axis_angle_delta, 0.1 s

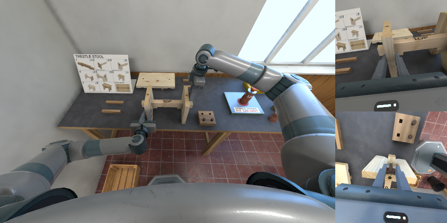R 603 -184 193, 0 7 -100, -100 9 0, 29. L 555 91 124, 94 -9 -32, -9 -100 1, 26. Base. Head -4 54. Camera 129 -5 702, 58 -4 -81, -7 -100 0

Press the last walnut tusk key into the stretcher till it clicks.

right position: 0.0 0.0 -0.9; rotation: 0.92 -0.32 -0.21 0.1; gripper: 1.9
left position: 0.0 -0.1 0.0; rotation: -0.55 0.70 -0.46 0.3; gripper: 1.5
base: 0.0 0.0 0.0
